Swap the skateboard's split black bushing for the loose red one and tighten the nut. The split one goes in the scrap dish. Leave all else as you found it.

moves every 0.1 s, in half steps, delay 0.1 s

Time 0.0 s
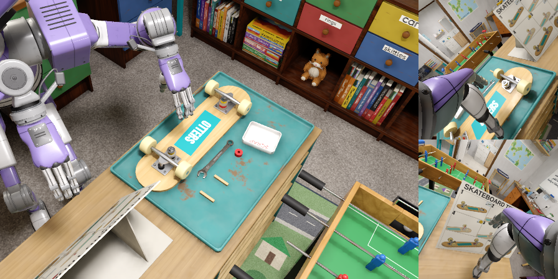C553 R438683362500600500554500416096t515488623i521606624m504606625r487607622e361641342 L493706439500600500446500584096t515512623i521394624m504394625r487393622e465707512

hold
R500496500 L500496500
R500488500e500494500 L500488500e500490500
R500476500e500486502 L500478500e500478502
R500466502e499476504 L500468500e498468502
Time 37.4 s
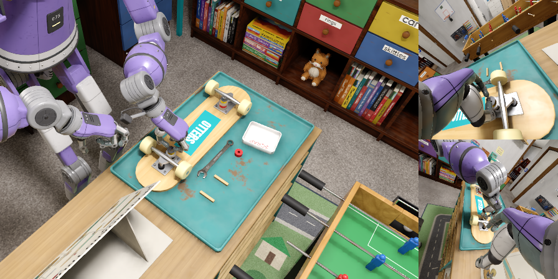C553 R452700393500600500591500541074t515502624i523591625m506591625r490540566e370625348 L495728413499600500409499541007t517469606i519440608m507455562r489457556e476687499

L502500498498622502500t500499500m500501508r501501505e598430558
L502498498498620502500m500500506r501501505
L502498498498612502500m500500505r500501505
L502498498498604502500r500501504
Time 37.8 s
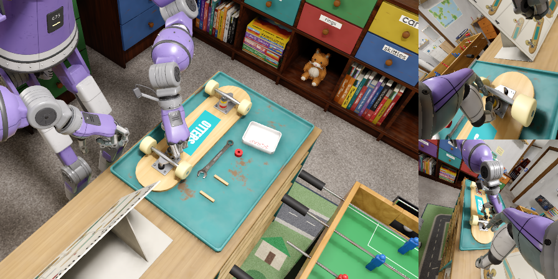C553 R452700393500600500591500541074t515502624i523591625m506591625r490540566e370625348 L495728412500600501471499596007t517469607i518437608m507456571r490459562e495674510

L504498497498600502500
L502498498500596502500
L501498496500596502500
L499498496500604502500
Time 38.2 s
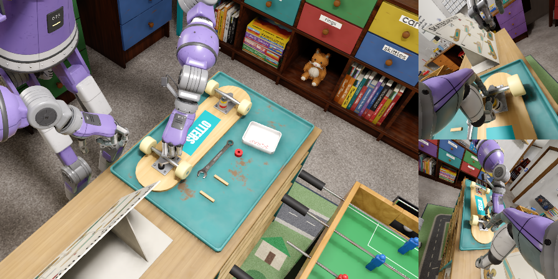C553 R452700393500600500591500541074t515502624i523591625m506591625r490540566e370625348 L495728412501600501540499592007t517469607i518437608m507457574r490460566e508661504

L497498496500610502500
L495498497500616502500
L493498497500620502500
L494498499500620502500
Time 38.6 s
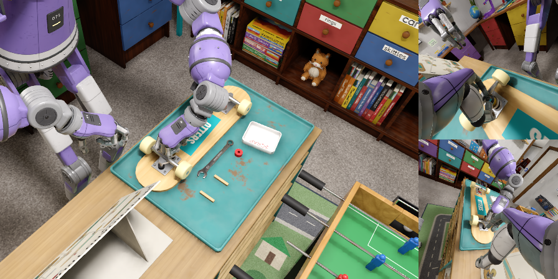C553 R452700393500600500591500541074t515502624i523591625m506591625r490540566e370625348 L495728412501600500592499539007t517469607i518437608m507457574r490460566e508659487

L496498501502622500500
L496498503502618498500e460472391
L496498503502620498500
L498498502502620498500
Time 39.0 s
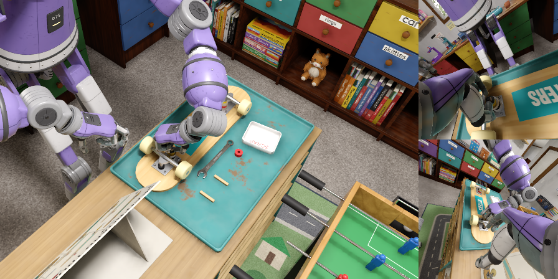C553 R452700393500600500591500541074t515502624i523591625m506591625r490540566e370625348 L493728412500600499591500458007t517469607i518437608m507457574r490460566e501655464

L498498502504614499500
L500498502504572499500
L500498500502532498500
hold
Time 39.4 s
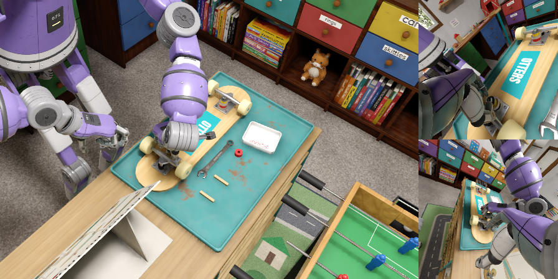C553 R452700393500600500591500541074t515502624i523591625m506591625r490540566e370625348 L493728412500600500540500409007t517469607i518437608m507457574r490460566e495652454

hold
L500500500500498500500t500497500i500503500
L500500500500496500500t500495500i500505500
L500500502500492500500i500505500
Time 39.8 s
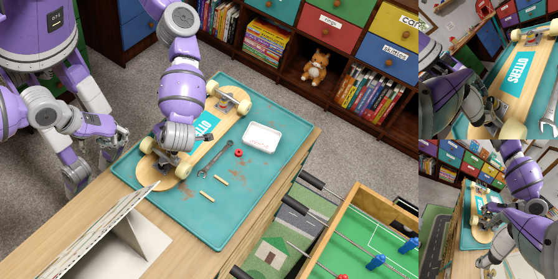C553 R452700393500600500591500541074t515502624i523591625m506591625r490540566e370625348 L493728412500600500538500407006t517469607i518437608m507457574r490460566e495652453

L500500500500486500500i501506500
L500500500500468500500t501503500i501506500e507500505
L502500500500448500500t501501499i501502499
L504502497500420500500t501497497i501503497m500500499r500500499
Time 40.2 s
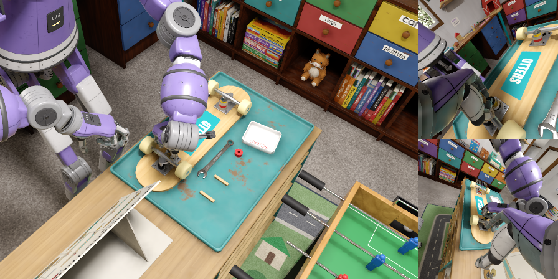C553 R452700393500600500591500541074t515502624i523591625m506591625r490540566e370625348 L493728412500600500548500412002t517466607i519443609m507457574r490460566e495652454

L503502495500398500500i500504497m500500497r500500497
L504502497500384500500t500495498i500506497e544518580
L506500497498380500500t500495498i501507497m500500497r500500497
L506500499498382500500i501508496m500500497r500500497
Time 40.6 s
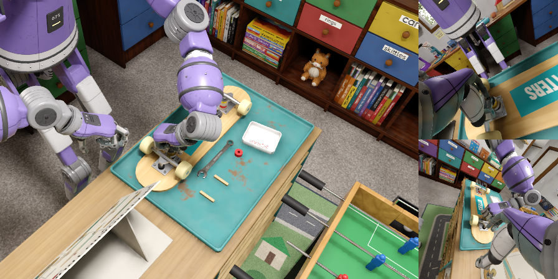C553 R452700393500600500591500541074t515502624i523591625m506591625r490540566e370625348 L493728412501600501592499461001t518466606i518442608m507457571r490460563e501655465

L506500499498382502500t501494497i502508496m500500497e532522619
L506502501498382502500t501493497i502509495m500500497r500500497
L506502501498380500500m500500497r500499497
L507502503500388500500
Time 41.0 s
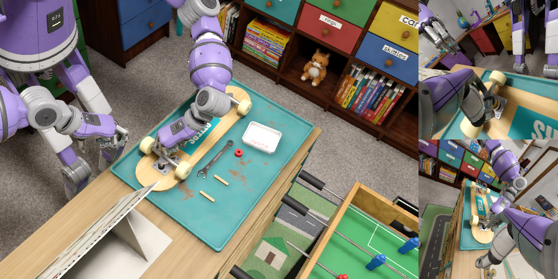C553 R452700393500600500591500541074t515502624i523591625m506591625r490540566e370625348 L494728411500600501591499542001t518466606i519442608m507457568r490460560e508659487

L505502505500398500500t500493497m500500497r500499498
L503502506498404500500e486518569
L501502506498406500500
L501502506498404500500m500499499r500499499
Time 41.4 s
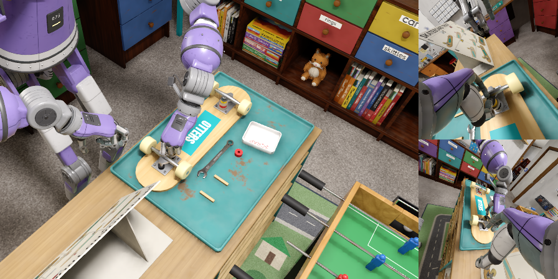C553 R452700393500600500591500541074t515502624i523591625m506591625r490540566e370625348 L495728412500600501539499592001t518466606i519442608m507457564r490458557e508661504

L499502504498398500500
L501502504498386500500
L499502504500380500500
L499500504500378498500
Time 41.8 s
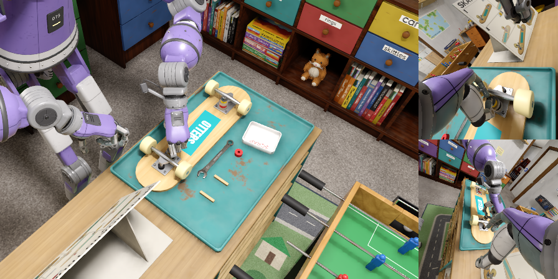C553 R452700393500600500591500541074t515502624i523591625m506591625r490540566e370625348 L495728412499600500469499595002t518466606i519442608m507456563r490457556e497673510

L499500504500382498500e408564437
L499500504500382498500
L496500503500380498500
L496500501502388498500e423518402
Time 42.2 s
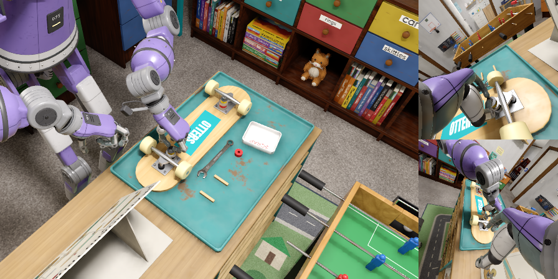C553 R452700393500600500591500541074t515502624i523591625m506591625r490540566e370625348 L495727413499600499408499540002t518466606i519443608m507456563r490457556e478687499

L496500501502428498500
L496500501504468497500
hold
hold
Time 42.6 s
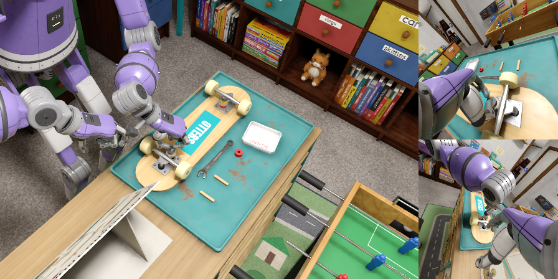C553 R452700393500600500591500541074t515502624i523591625m506591625r490540566e370625348 L494727414500600499401500488002t518466607i519443608m507456563r490457556e467689486

L500502500500504500500t500494497i501506497
L500502500500512500500t500498499i500502499
L500502500500530500500t500501500i500499500
L502502498500550500500t500502500
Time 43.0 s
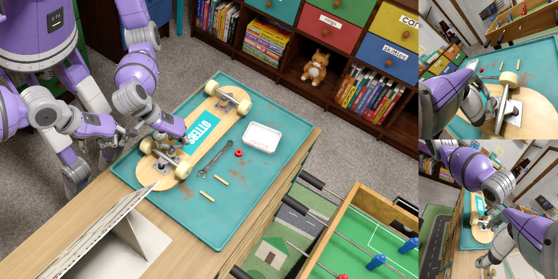C553 R452700393500600500591500541074t515502624i523591625m506591625r490540566e370625348 L494727414500600500400500491002t518466606i519443608m507456563r490457556e468689487

L504502497500580500500t500503500i500497500e557486570
L502502498500606498500t500503500i500497500
L504500499500620498500i499495500m500500501r500500501
L502498500498622500500t499500500m500501505r500502505e594442577
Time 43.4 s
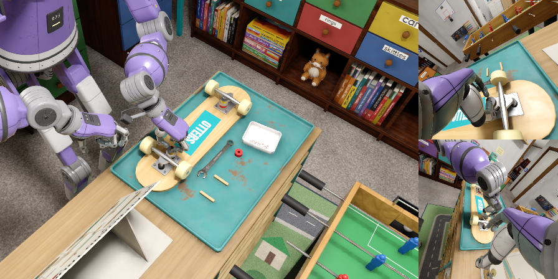C553 R452700393500600500591500541074t515502624i523591625m507591625r490540566e370625348 L495728413499600501409499541006t518469606i519440608m507456563r490457556e478686499

L502498498498620500500m500500506r500502506
L502498498498620502500t500499500m500500506r500502506
L502498498498610502500m499500506r500501505
L504496497496602503500
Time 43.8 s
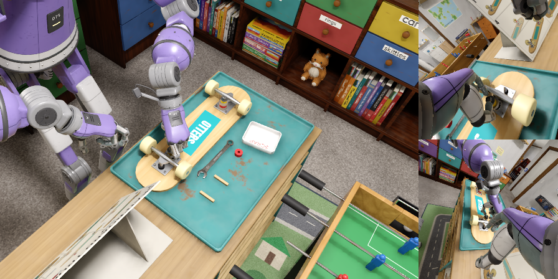C553 R452700393500600500591500541074t515502624i523591625m506591625r490540566e370625348 L495728413500600502471499596008t517469607i518437608m507456569r490460562e496674510

L501498496498600502500r500500502
L501498496498598502500m500500501
L501498496500596502500m500500501
L499498496500604502500
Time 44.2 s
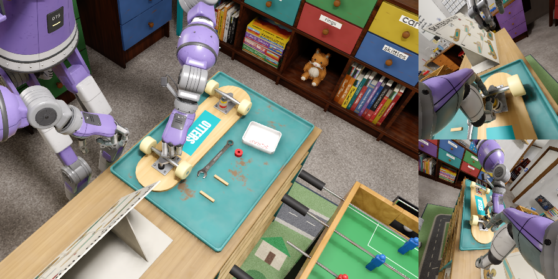C553 R452700393500600500591500541074t515502624i523591625m506591625r490540566e370625348 L495728412501600501540499592008t518469607i518436608m506457573r490460565e508661504

L497496496500610502500
L495496497500618502500
L495498497500618502500
L493498497500622502500
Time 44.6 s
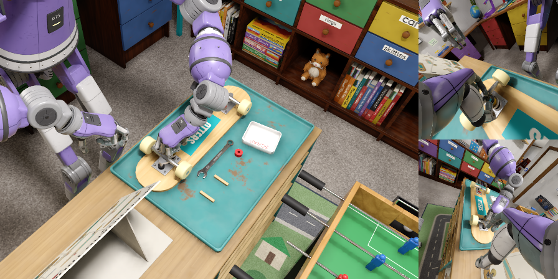C553 R452700393500600500591500541074t515502624i523591625m506591625r490540566e370625348 L495728412501600500592499540008t518469607i518436608m506457574r490460566e509658487

L494498499502622500500e464472378
L496498501502618500500
L498498502502618500500
L498498502502622498500
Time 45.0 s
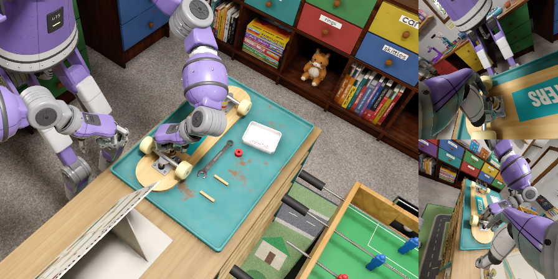C553 R452700393500600500591500541074t515502624i523591625m506591625r490540566e370625348 L494728412500600499591500458008t518469607i518436608m506457574r490460566e502654464

L498496502502614498500e470480448
L498498502502572498500
L500498500502532500500
hold
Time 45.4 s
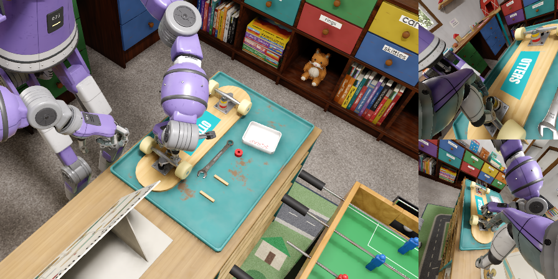C553 R452700393500600500591500541074t515502624i523591625m506591625r490540566e370625348 L493728412500600500540500408008t518469607i518436608m506457574r490460566e496651454

hold
L500500500500498498500t500497500i500503500
L500500500500496498500t500495500i501506500
L500500500500492500500
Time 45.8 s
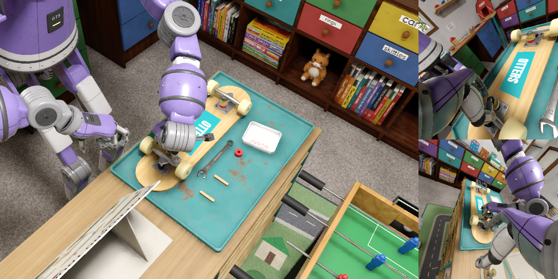C553 R452700393500600500591500541074t515502624i523591625m506591625r490540566e370625348 L493728412500600500538500407007t518469607i518437608m506457574r490460566e495651453

L500500500500486500500i501506500
L500502500500468500500t500503499i500501499
L500502500500448500500t500500498i500503498m500500499
L502502498500420500500t500498498i500504497m500500497r500499498
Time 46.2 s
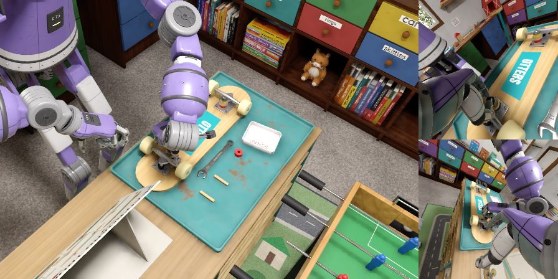C553 R452700393500600500591500541074t515502624i523591625m506591625r490540566e370625348 L493727412501600500549500413002t518466607i519442609m506457574r490460566e496651454

L501500496500396500500r500500497e535512556
L504500497498386500500t501496499i501506498m500500497r500500497
L506500497498384500500t500496498i501507497m500500497r500500497
L506500499498382500500t500495498m500500497r500500497
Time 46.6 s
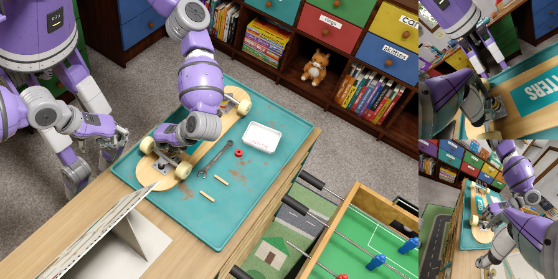C553 R452700393500600500591500541074t515502624i523591625m506591625r490540566e370625348 L493728412501600501592499461002t518466606i518442608m506457571r490460563e502654465

L508500501500380500500t500494497i501508496m500500497e534518618
L508500501498380502500t501493497i502508496m500500497r500499497e526512620
L507502503498382500500m500500497
L507502503498386500500m500500497r500499498
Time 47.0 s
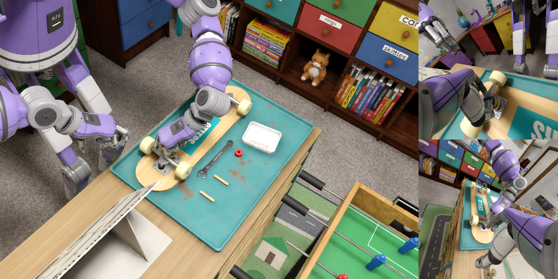C553 R452700393500600500591500541074t515502624i523591625m506591625r490540566e370625348 L494727411500600501591499542001t518466606i518442608m506456567r490459560e509658487

L503502506500390500500i501509495r500499498e485528589
L503502506498396500500m500499498e469542575
L501502506498400500500r500499498
L501502504498398500500
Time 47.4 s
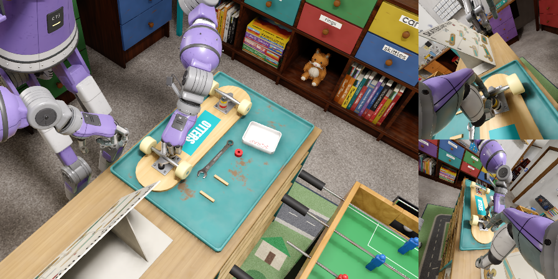C553 R452700393500600500591500541074t515502624i523591625m506591625r490540566e370625348 L495727412500600501534499594001t518466606i519442608m506456564r490458557e507663505

L501502504500390498500
L501502504500384498500
L499502504500380498500
L499500504500380498500
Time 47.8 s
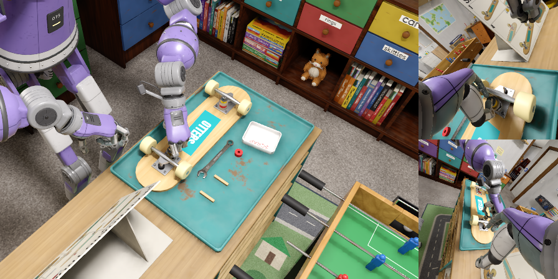C553 R452700393500600500591500541074t515502624i523591625m506591625r490540566e370625348 L495727412499600500461499592002t518466606i518443608m506455563r490457556e494676510

L499500504500380498500
L496500503502380498500e408542411
L496502501502382498500
L496500501502402498500
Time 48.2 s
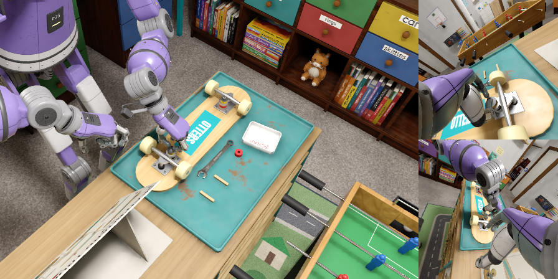C553 R452700393500600500591500541074t515502624i523591625m506591625r490540566e370625348 L495727413499600499405499532002t518466607i518443608m506455563r490457556e474688497

L496500501502446498500
hold
hold
hold
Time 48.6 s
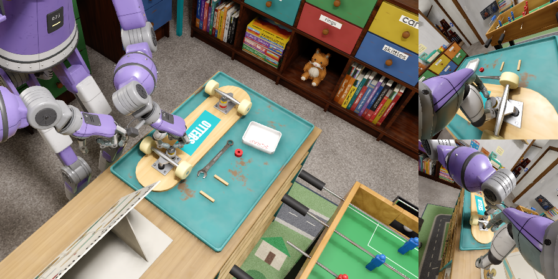C553 R452700393500600500591500541074t515502624i523591625m506591625r490540566e370625348 L494727414500600499401500488002t518466607i518443608m506455563r490457556e465690486

L500500498500504500500t500496498i501504498
L500500498500510500500t500499500i500501500
L500500498500528500500t500501500i500499500e524498525
L500502498500552500500t500502500i500498500
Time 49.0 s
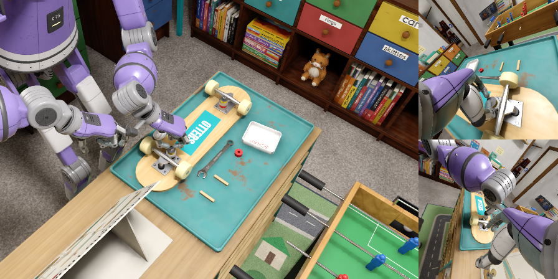C553 R452700393500600500591500541074t515502624i523591625m506591625r490540566e370625348 L494727414500600500400500491002t518466607i519443608m506455563r490457556e465690486

L502502500500582500500t500503500i500497500
L502502500500606498500t500503500i499497500e574476590
L504500499500616498500t500502500i499495500m500501503r500501502
L502500498500620500500t499500500m500501506r500501505
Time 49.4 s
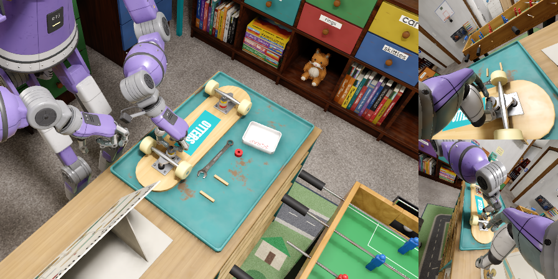C553 R452700393500600500591500541074t515502624i523591625m506591625r490540566e370625348 L495727413500600500409500541007t518469607i518440608m506455563r490457556e476687499

L502500498498622500500i500498500m500500506r500502508e600430558
L502498498498620502500m500500506
L504498499498612502500m500500505r500501505
L502498498498604502500
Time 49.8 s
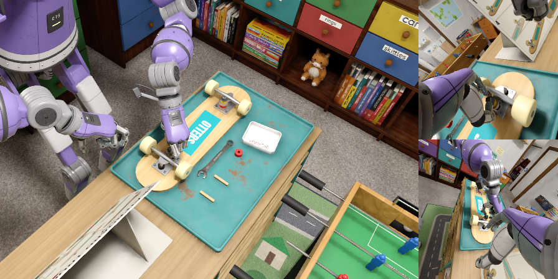C553 R452700393500600500591500541074t515502624i523591625m506591625r490540566e370625348 L495728413500600501470499595008t517470607i518437608m506456570r490459563e495675510

L502498498498598502500m500500502r500500502
L501498496498596502500
L503498495500598502500m500500501
L499498496500608502500
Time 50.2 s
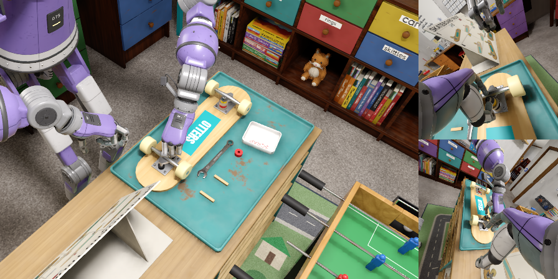C553 R452700393500600500591500541074t515502624i523591625m506591625r490540566e370625348 L495728412501600501539499592008t517469607i518437608m506457573r490460566e508662505

L497498496500616502500
L495498497500620502500
L495498497500620502500
L494498499502620502500
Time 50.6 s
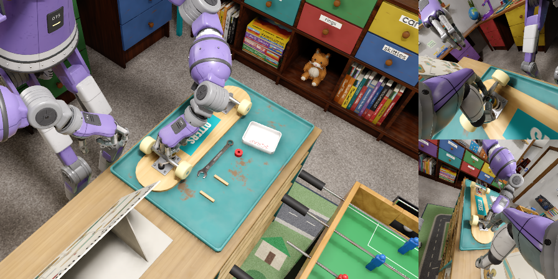C553 R452700393500600500591500541074t515502624i523591625m506591625r490540566e370625348 L494728412501600500593500538008t517469607i518437608m506457574r490460566e508659487

L494498501502622500500
L496498503502622498500
L498496502502622500500e458472407
L498496502502620500500
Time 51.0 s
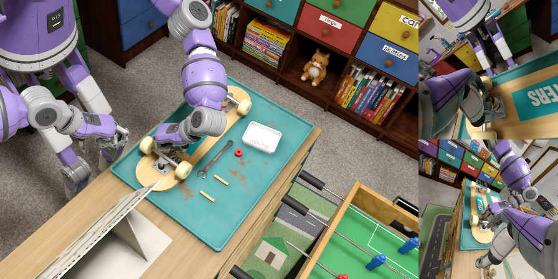C553 R452700393500600500591500541074t515502624i523591625m506591625r490540566e370625348 L493728412500600499590500456008t517469607i518437608m506457574r490460566e501655464

L500498502502610498500
L498498500502570498500
L500498500
L500500500502504500500
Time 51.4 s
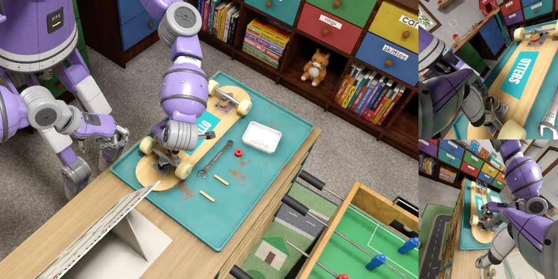C553 R452700393500600500591500541074t515502624i523591625m506591625r490540566e370625348 L493727412500600500540500408008t517469607i518437608m506457574r490460566e496652454

hold
hold
L500500500500500500500
Li500501500
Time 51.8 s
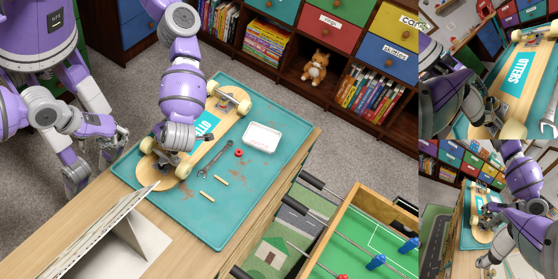C553 R452700393500600500591500541074t515502624i523591625m506591625r490540566e370625348 L493727412500600500538500407008t517469607i518437608m506457574r490460566e495652453

Lt500495500i500506500
L500500500500498500500
L500500500500494500500i501506500
L500500500500490500500t501501500i501506500
L500500500500476500500t501501498i501503498
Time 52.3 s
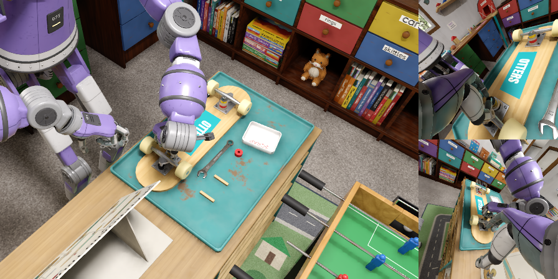C553 R452700393500600500591500541074t515502624i523591625m506591625r490540566e370625348 L493727412500600500540500408002t517466607i518442609m506457574r490460566e495652454

L502500500500458500500t501498498i501504497m500500498r500500498
L502502498500430500500m500500497r500500497e518504524
L503500495500404500500t500495499i500505498m500500497
L503500495498388500500t500495498i500506497m500500497r500500497
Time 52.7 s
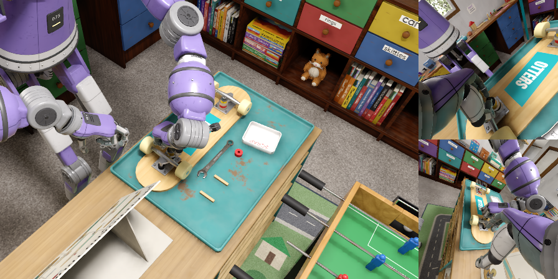C553 R452700393500600500591500541074t515502624i523591625m506591625r490540566e370625348 L493727412500600501571500429002t518466606i519443608m506457572r490460564e497653456

L504500497498382500500i501507497m500500497r500500497
L504502497500382500500t500494497i501508496m500500497e540522605
L506502497500382500500i502508496m500500497r500500497
L506502499498382500500t501493497i502509496m500500497
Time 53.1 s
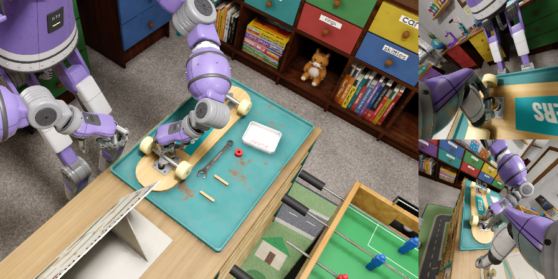C553 R452700393500600500591500541074t515502624i523591625m506591625r490540566e370625348 L494727412500600501600500503002t518466606i518443608m506457568r490460561e505657473

L506502501498380500500m500500497r500499497
L507502503498384500500e510508608
L507502503500392500500t500493496m500499498e499510591
L505502505500400500500m500499498r500499499
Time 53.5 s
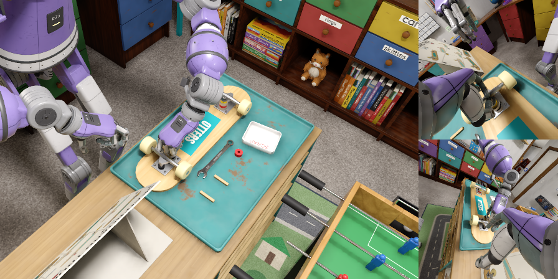C553 R452700393500600500591500541074t515502624i523591625m506591625r490540566e370625348 L494727412500600501566499575001t518466607i519443609m506457565r490459557e509660496

L503502506498402500500
L503502506498404500500
L501502506498400500500m500499499r500499499
L501502506500388500500
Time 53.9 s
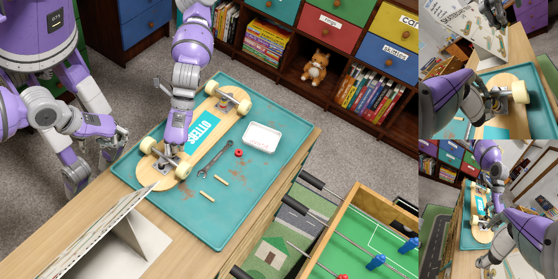C553 R452700393500600500591500541074t515502624i523591625m506591625r490540566e370625348 L495727412499600501504499600002t518466606i519443609m506456563r490458557e505665508

L501502506500382498500
L501502506500380498500
L499502504500380498500
L499502504500380498500
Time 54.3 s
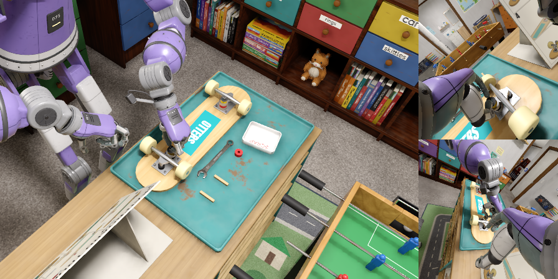C553 R452700393500600500591500541074t515502624i523591625m506591625r490540566e370625348 L495727413499600499429500571002t518466606i519443609m506455562r490457556e489680507

L499502504502380498500e410538408
L496502503502382500500
L496502503502414500500
L496502503502460498500
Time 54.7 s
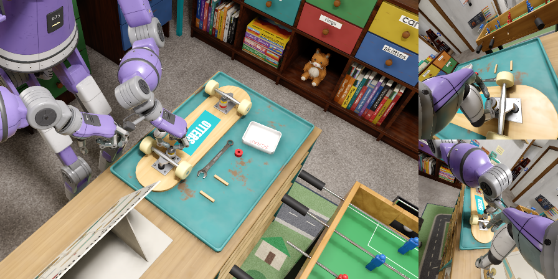C553 R452700393500600500591500541074t515502624i523591625m506591626r490540566e370625348 L494727413499600499400499497002t517466606i519443609m506455562r490457556e470689490

hold
L498502502502498500500
hold
Lt501493497i501508496
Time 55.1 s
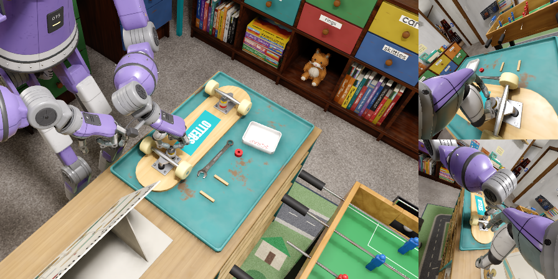C553 R452700393500600500591500541074t515502624i523591625m506591625r490540566e370625348 L494727413500600499401500487002t518466606i519443609m506455562r490457556e466689486

L498502502500504500500t500497498i500504498
L500502500500508500500t500501500i500499500
L500502500502524500500
L502502500502544500500t500502500i500498500
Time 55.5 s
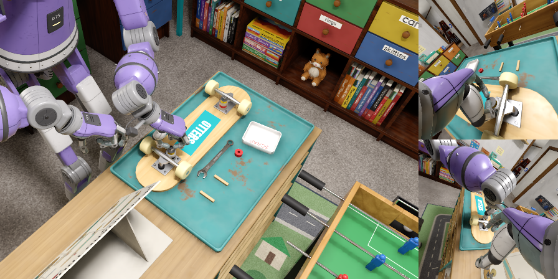C553 R452700393500600500591500541074t515502624i523591625m506591625r490540566e370625348 L494727413500600499400500491003t518467606i519443609m506455562r490457556e466689486

L502500500500572500500t500503500i500497500e552490565
L502500500498600498500t500504500i500496500
L502500500498616498500t500503500i499495500m500501503r500501502e588462592
L502500498500620500500t500499500m500502507r500502506
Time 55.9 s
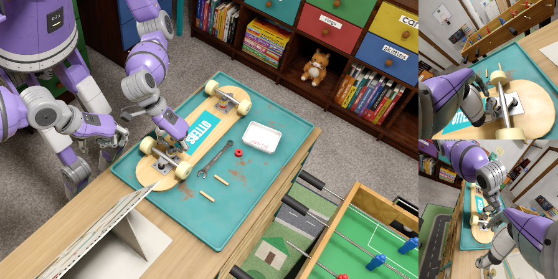C553 R452700393500600500591500541074t515502624i523591625m506591625r490540566e370625348 L495727413500600500410500544009t518471606i519439609m506455562r490457556e476687498

L501500496500622500500t500498500i499498499m500502507r500503507
L501498496498620502500i499500499m500501507r500502506e597422540
L502496498498612502500m500500505r500500504
L502496498498606502500r500500503
